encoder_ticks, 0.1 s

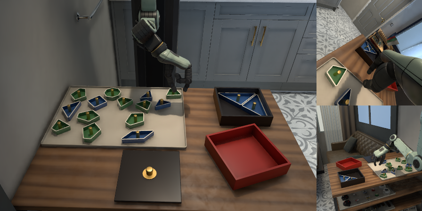R joints -7 -2 112 42 -92 -87, 461 190 100, 27 12 -96, -13 99 8, 11, tips 19 35 149, 21 77 150, 8 53 89, -13 48 80. Torso joints 726. Camera 1348 238 707, -78 -12 -62, -15 99 0
1967,2025,3325,2523,998,1063,11,19,35,149,21,77,150,8,53,89,-13,48,80,726

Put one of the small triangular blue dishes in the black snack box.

2053,2030,3303,2552,935,927,11,20,35,149,20,78,150,8,53,89,-13,48,79,726
